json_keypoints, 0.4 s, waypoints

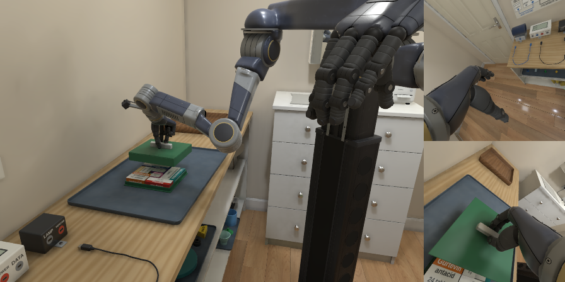R 341 -463 127, 0 -1 -100, -72 -69 1, 12, tips 15 31 124, 24 58 125, 6 58 125, -10 43 56, -22 42 51. L 383 390 460, 0 0 -100, -100 0 0, 96, tips 15 12 123, 21 -106 124, 4 -106 125, -12 -107 122, -28 -104 102. Base. Camera 701 631 542, -44 -83 -33, -88 47 0
{"right": {"points": [340.9, -461.1, 246.9, 352.1, -451.6, 126.7, 329.4, -473.5, 127.0], "thumb": [15.3, 31.3, 124.2], "index": [23.9, 57.9, 125.3], "middle": [6.1, 57.8, 125.1], "ring": [-10.1, 43.3, 55.8], "little": [-21.8, 41.7, 51.2]}, "left": {"points": [383.3, 390.0, 579.9, 325.0, 389.8, 460.0, 441.0, 389.8, 459.7], "thumb": [15.1, 12.0, 123.1], "index": [21.1, -105.7, 124.2], "middle": [4.0, -106.2, 125.3], "ring": [-12.5, -106.9, 121.5], "little": [-28.1, -104.4, 102.2]}, "base": [0.0, 0.0, 0.000]}

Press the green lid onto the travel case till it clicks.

{"right": {"points": [378.5, -416.9, 211.8, 384.6, -410.7, 91.7, 370.2, -424.7, 91.9], "thumb": [16.1, 43.3, 120.7], "index": [22.8, 52.2, 123.5], "middle": [6.3, 52.5, 123.2], "ring": [-10.2, 43.6, 55.5], "little": [-21.1, 41.0, 52.1]}, "left": {"points": [383.2, 390.0, 580.0, 324.9, 389.8, 460.1, 440.9, 389.8, 459.9]}}
